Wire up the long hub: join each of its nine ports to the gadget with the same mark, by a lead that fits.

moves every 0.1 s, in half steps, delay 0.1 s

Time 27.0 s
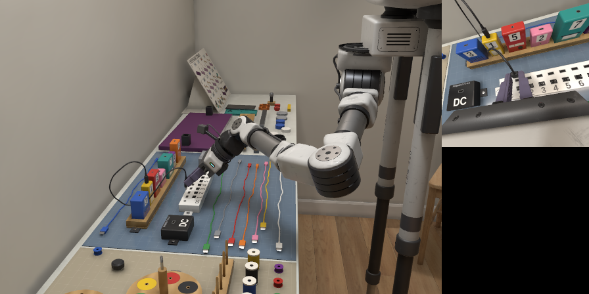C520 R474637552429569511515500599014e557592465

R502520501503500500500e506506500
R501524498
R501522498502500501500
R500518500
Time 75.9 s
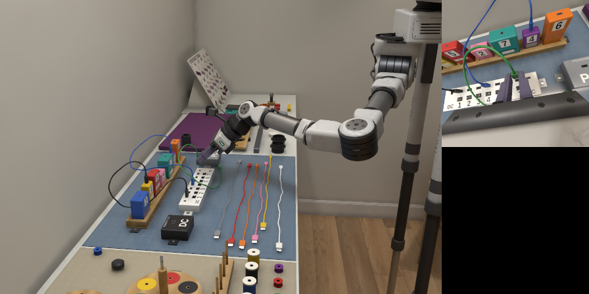C520 R481636593429569511515500599014e585595522

R498522499501500508500
R500526497502500510500
R500522500502500507500
R500520500
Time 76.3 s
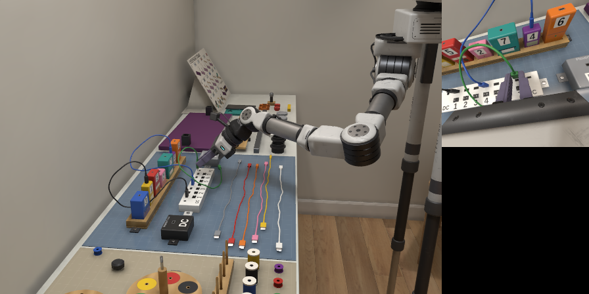C520 R480640593426566511515500599014e588599523

R500516500
R500518500
R500524500e500506503
R500532500
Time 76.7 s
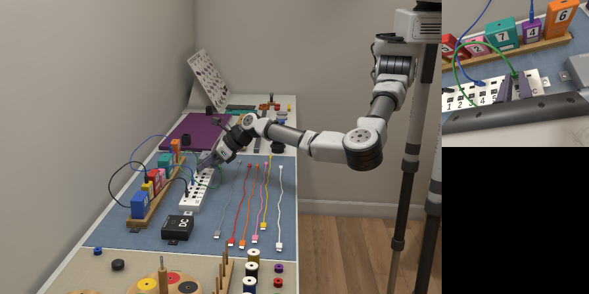C520 R480643593424564512515500599014e589603523

R498536499498500496500
R498532499
R500526500
R500516500
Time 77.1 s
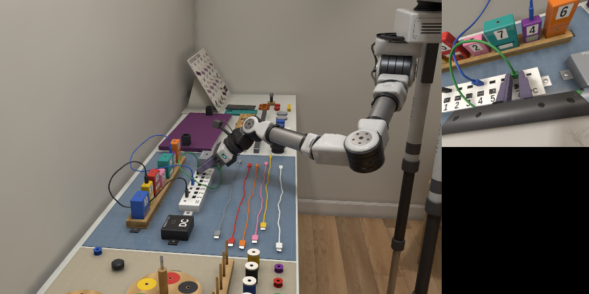C520 R480645593423563512515500599014e590604524

R500504500500498494500
R500502500
hold
hold
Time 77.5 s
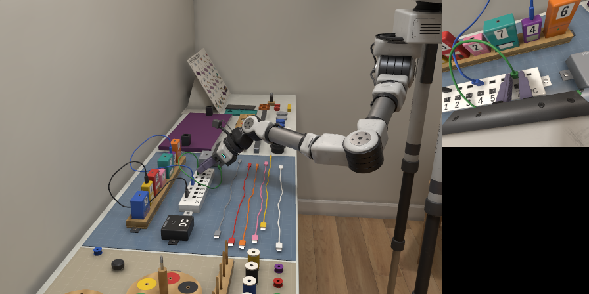C520 R480645593424564511515500599014e590604524

R500502500500500497510
R500502500501500498506
hold
R500500500500500500500
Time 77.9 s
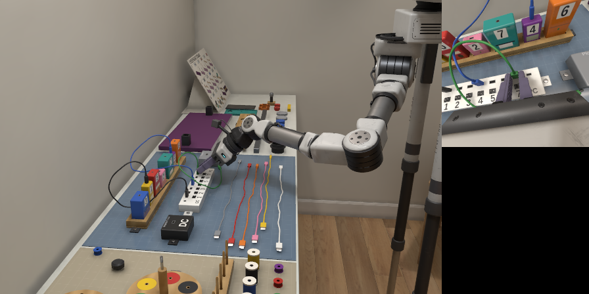C520 R480645593424564511514500599021e589603524

hold
hold
hold
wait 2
R514488496
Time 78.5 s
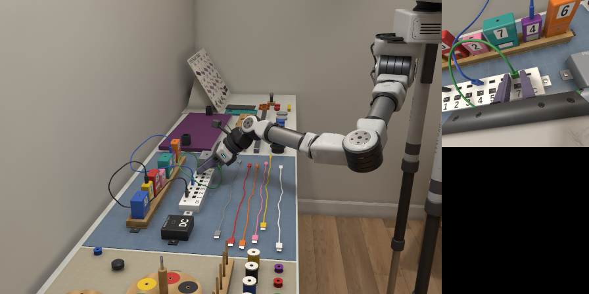C520 R480645593424564511515500599020e589603524

R528476495501500498500
R535470499507494492500
R534470503512486486500e502486491
R527476508517480480500
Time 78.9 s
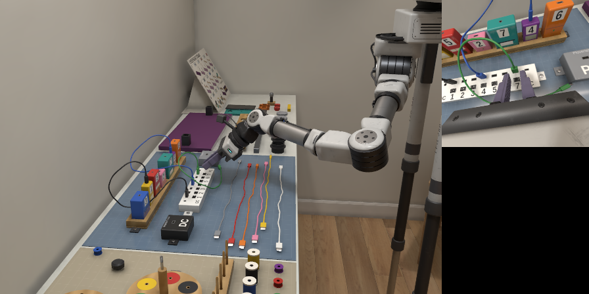C520 R486640593426567511511496599020e592602522

R521480510523476477500
R519484514526472473500
R521484516528470471500
R520484517529470470500e476500516
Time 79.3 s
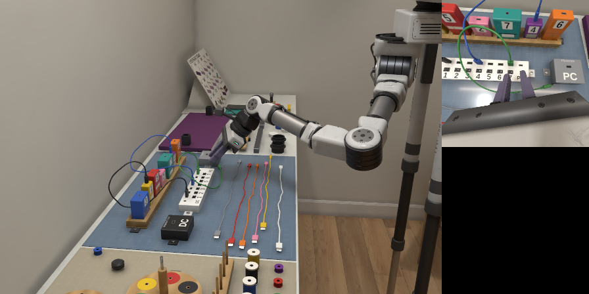C520 R491636595437577511490479597020e589602523

R520486517530470468500
R517488520530468468500
R516492522529468470503
R513494522528470468500
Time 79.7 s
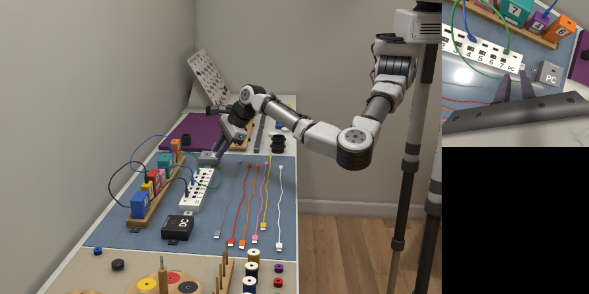C520 R495633599453587516462463585020e585603526

R510498522529470470506
R509502523529468470500e484514521
R507504525529468470508e486514522
R505504525529468470500e489518522
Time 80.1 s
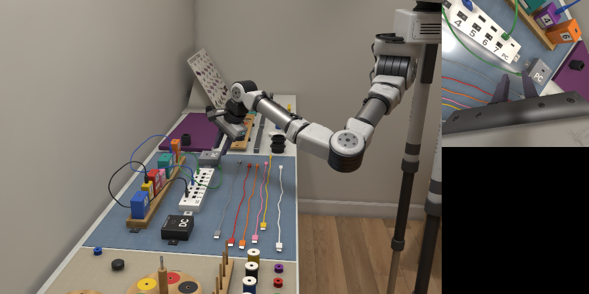C520 R497632604468591527436459564029e581606531

R503508527529470470503e490524523
R502510525530470468500e493526523
R502510525529468470500e499526523
R502512523529468470500e503528521
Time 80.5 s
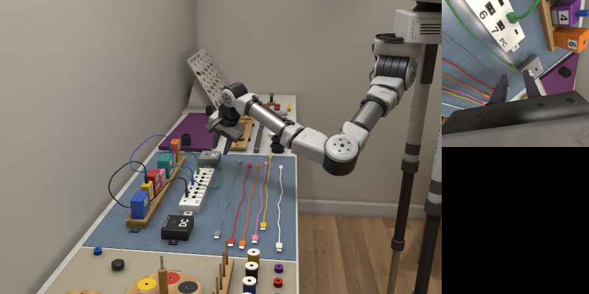C520 R498634610482589543412466534032e578612537

R502516523529470470500e506532521
R499518520529470470500e510534519
R500520518529468470503e514534520
R498520514528470471500e518534519
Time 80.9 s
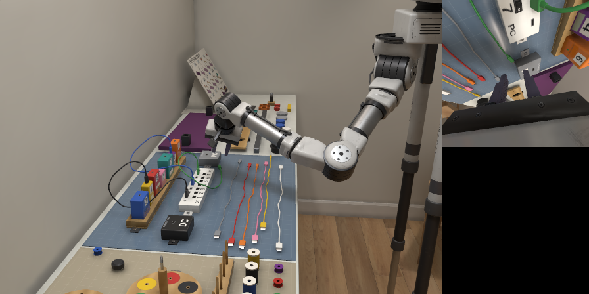C520 R498637614489582556403480510032e579617541

R497520513525472474500e517532517
R496516510521478479500
R499512507516484485503
R500506503509490492500
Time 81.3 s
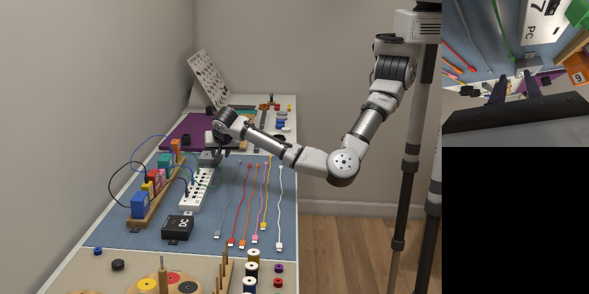C520 R497641617491572568401498490035e582624545

hold
R500500500500500500500
hold
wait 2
R499514502500500500481
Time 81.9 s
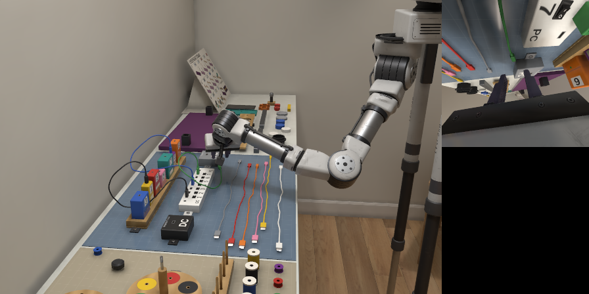C520 R497642617491571570401500487035e584626545

R499528502
R499534502
R499532502499498502500
R499528502
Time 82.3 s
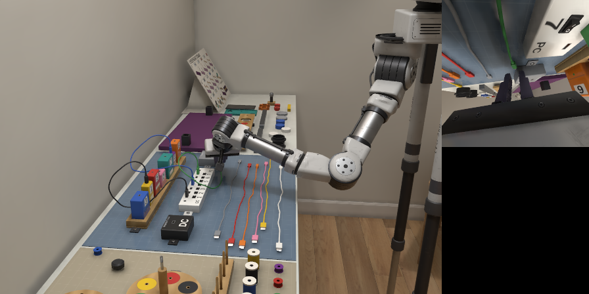C520 R497647617491571570401501487016e585627547

R500522500
R500518500
R500516500
R500512500
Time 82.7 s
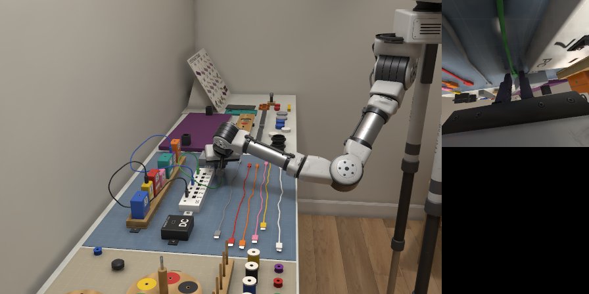C520 R497652618490571570401500486016e586629548

hold
hold
R500504500500500500484
hold
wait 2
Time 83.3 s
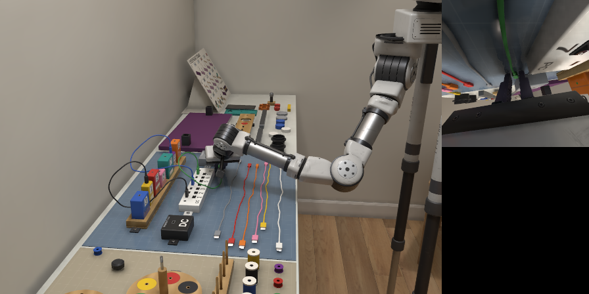C520 R497652618490571570401500486016e587630548

hold
hold
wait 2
R498490496493506505500e492484488
R498472493487514512500
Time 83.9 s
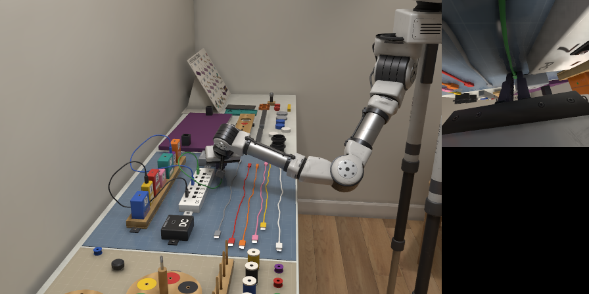C520 R497652618490571570401500486009e587630548

R499450489481520518500
R501438487477526523500
R494432482474530527500
R490432481472532529500e465438473
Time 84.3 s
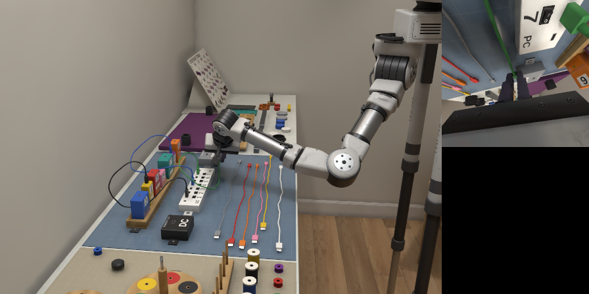C520 R497643615490578562401487501009e582623544

R484438478472534529500e466436475
R478444476472534529500e469438481
R473452474472532529500e471442485
R467456471471532530500
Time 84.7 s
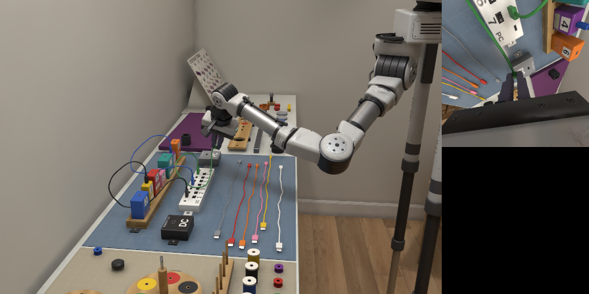C520 R494630611486587547409469529009e575610539

R464458471471532530500
R461460472471532530500
R461464472471532530500
R458468472472532529500
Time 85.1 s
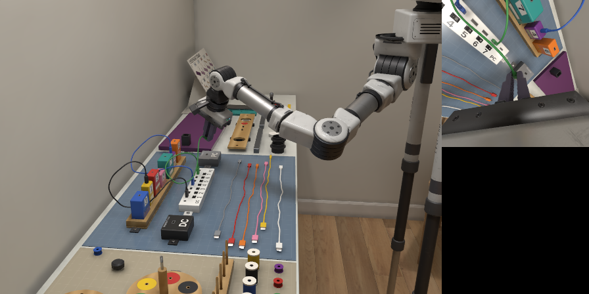C520 R485620604474592530431460560009e569596536

R454474476472532529500e490460494
R450478481471532530500e491464495
R446482482471532530500e491470498
R445488484471532530500e493478499
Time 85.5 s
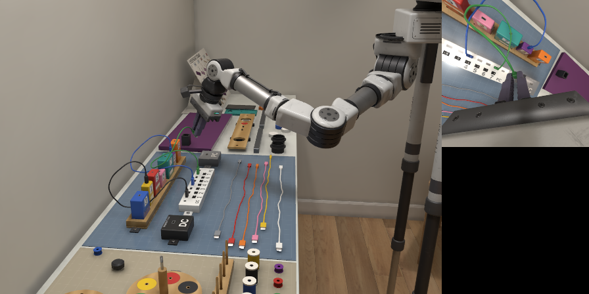C520 R477615599462590520453462580009e567590536

R442494487472532532500e494484500
R441498489471534530500
R441502491472534529500
R446508492472532529500
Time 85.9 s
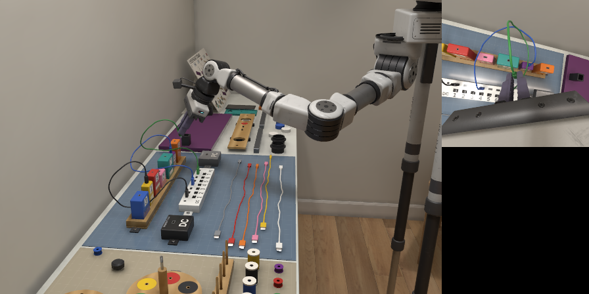C520 R463613596445583512486477596009e565586536

R454516492474530530500
R466524494476528527500
R483530496482522521500e515516489
R497532500487516515500e515514489
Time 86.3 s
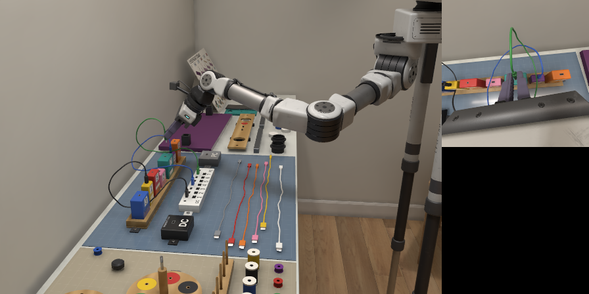C520 R455616594433574511508493599009e566588536

R502522501493508508500
hold
R500502500500500500500
hold
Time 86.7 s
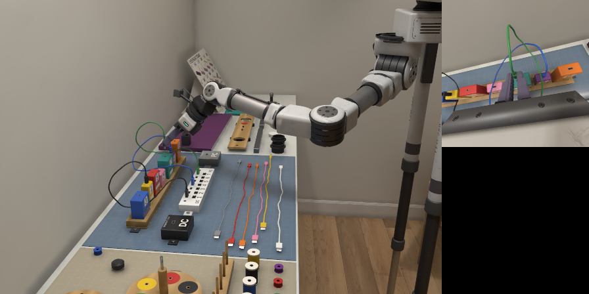C520 R454621594429570511515500599009e568590535

R500502500
R500512500
R500522497
R500526497
R500524497499498502500
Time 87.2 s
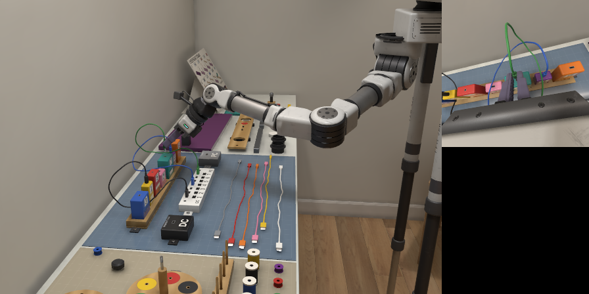C520 R454623594429570511515500599009e568591535

R500522500
R500520500500500500500
R500520500
R500526500500500497500
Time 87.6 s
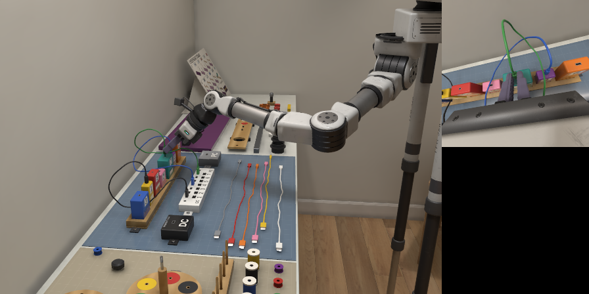C520 R454628594428569511515500599009e569595535

R499534502e496504505
R497540500
R497534500500500494500
R500530500
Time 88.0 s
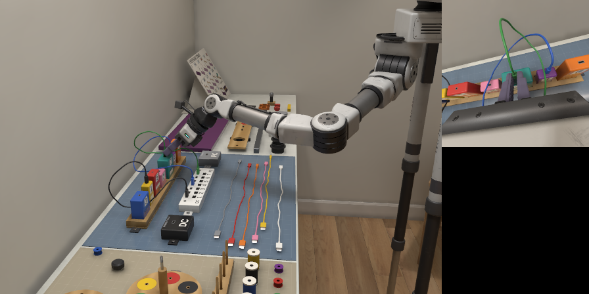C520 R454630594428568511515500599009e569595535

R500518500
R500506500498500496500
R500504500
hold
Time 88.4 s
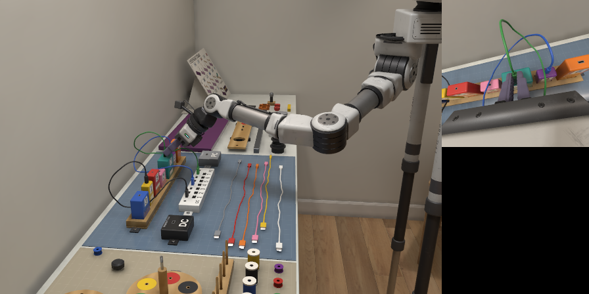C520 R454630594428569511515500599009e569595535

hold
R500504500501500498510
R500504500501500498506
hold
R500504500498498499500
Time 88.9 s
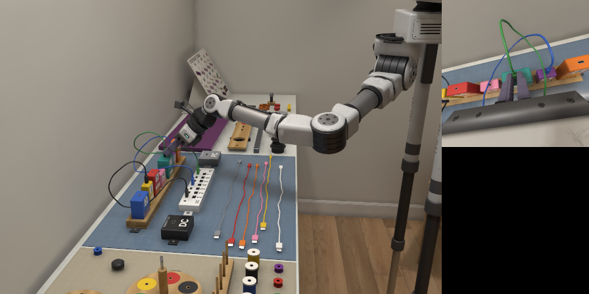C520 R454630594428569511515500599009e569595535

hold
hold
hold
hold
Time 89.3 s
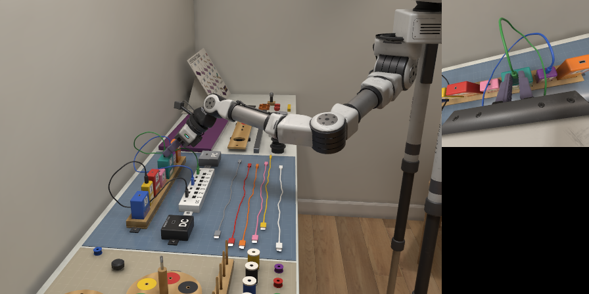C520 R454630594429569510514500599015e569595536

hold
R514486499
R530472497501500498500
R541458493505496494500
R546454490509490487500e511474478
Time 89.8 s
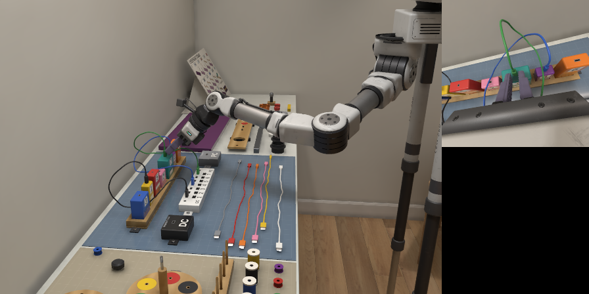C520 R458626594429570510514499599015e572594532

R551450494514482478500e503468484
R556452496521474470500e497470492
R561464506525470466500e493478499
R565478514526470464500
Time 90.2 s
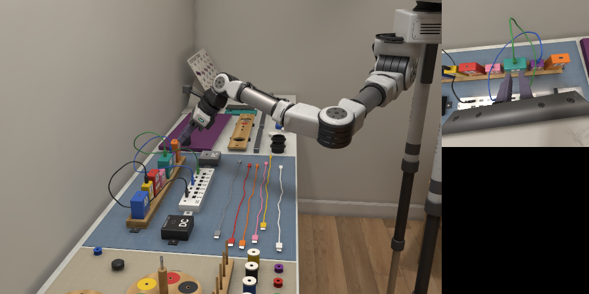C520 R468617592438578510501488599015e572589530

R568492522527470463500
R570502526527470463500
R567510532524470463500
R565514535524470463503e496516510
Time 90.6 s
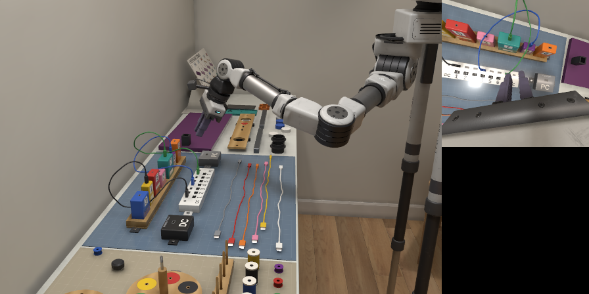C520 R482614597457589515474472593015e572589531

R561518540526470464500e498522511
R555520543526470464508e498528514
R550526549526470464500e497536519
R546528551526470464506e497538521
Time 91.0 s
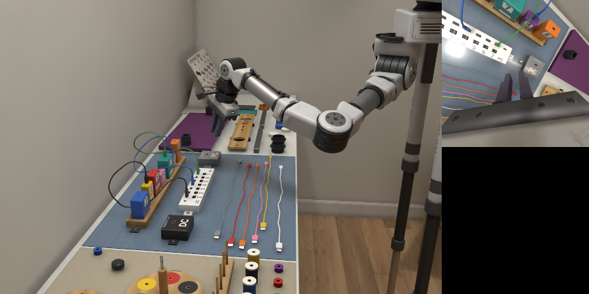C520 R497618606479594527444466575023e571596534

R543530554526470464500
R542530555526470464504
R541532557526470464500
R539532555526470464504
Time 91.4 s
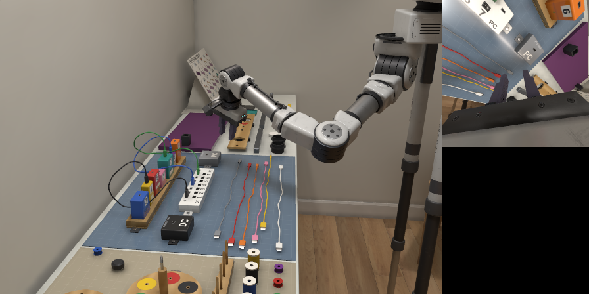C520 R505624616494591540423470557031e571603538

R535536551526470464500e521554521
R533540544526470464500e528556519
R526546531523472467500e535558517
R520550520522474469500e541558517
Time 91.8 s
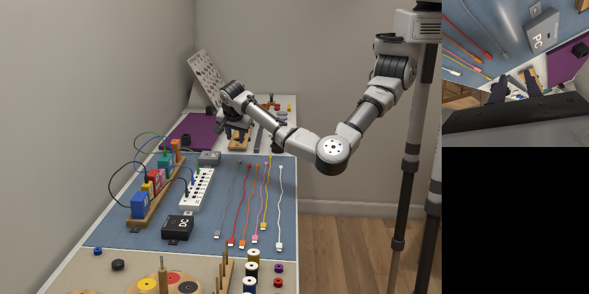C520 R512632627506582557407485533035e576615543

R511546512518480476500e538548514
R508536507513486482500
R505520504508492491500
hold
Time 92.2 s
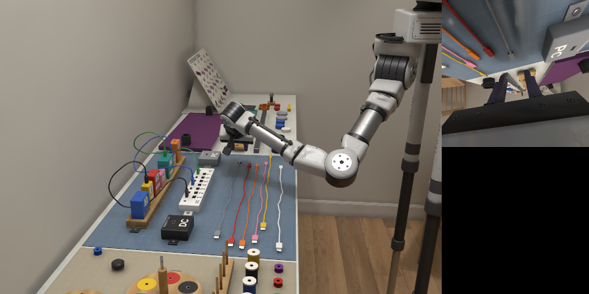C520 R515641631511572569401499517035e583625546

hold
hold
R498514499499500502483
R498528499
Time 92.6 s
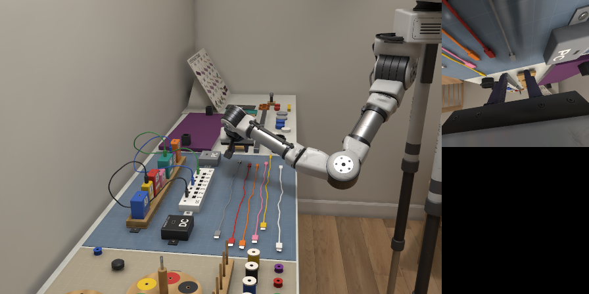C520 R515642631511571570401500515035e584627547

R498532499
R498530499498500499500
R498526499
R500522500
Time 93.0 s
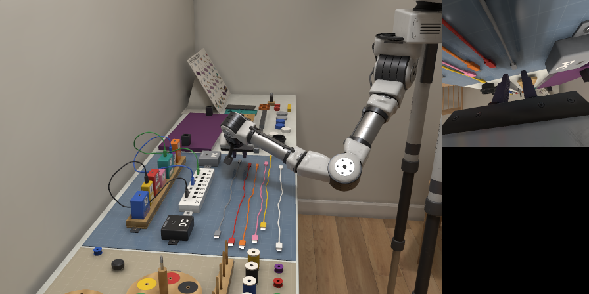C520 R515648630511571570401500515018e586629548

R500518500
R500514500
R500510500
R500504500
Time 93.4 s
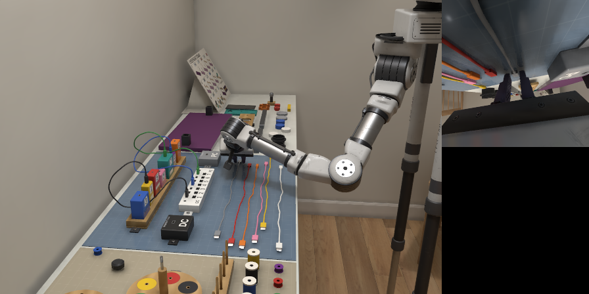C520 R515652630511571569401500515018e587630549

hold
R500502500499500502482
hold
R500502500500500500500
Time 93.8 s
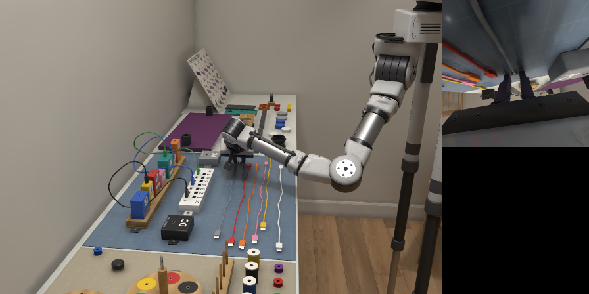C520 R515652630510571569401500515018e587630549

hold
hold
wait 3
R495480496496504505500e486482488
R492454491494508510500
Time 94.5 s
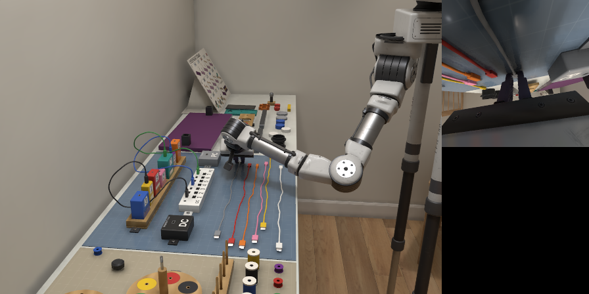C520 R515652630511571569401500515011e587630549

R489426485488514516500
R484410476484518521500
R472412449479524527500e455424466
R461428423478528531500e466420460
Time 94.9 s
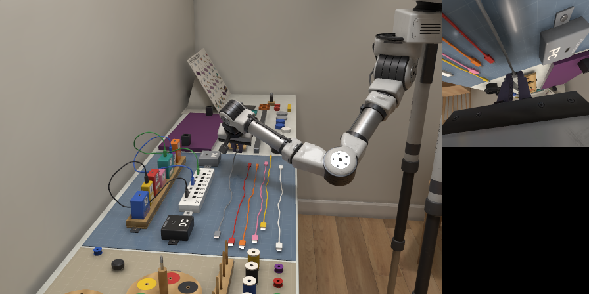C520 R513638627508578562404491525011e580621544

R449450403477530533500e482430460
R444466390475530534500e492440464
R442474386474530536500e500446463
R441476385474530536500e505450464
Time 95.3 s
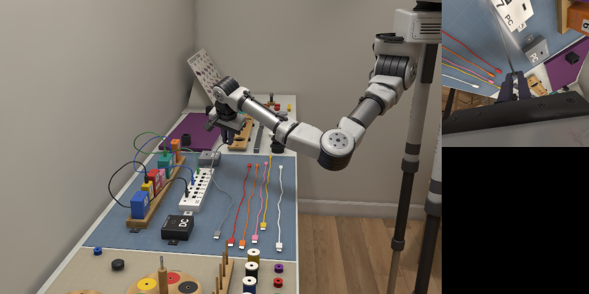C520 R503626608500588547416475547011e575606536

R441476385475528534500e508454467
R440476387475528534500e511456469
R440474387474530536500e514460472
R440474387474530536500e515464473
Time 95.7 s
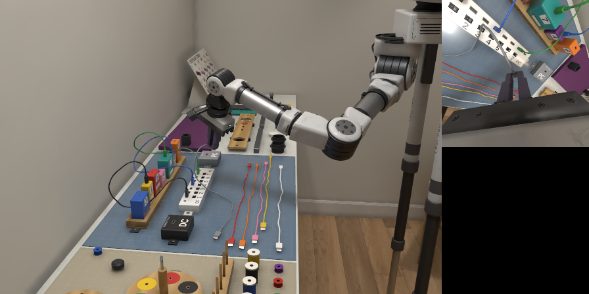C520 R489621580483594529439467572011e577594528

R440472387474530536500e515470476
R440472387474530536500e517474478
R437472390475530534500e512478484
R430474394475528534500e506482490
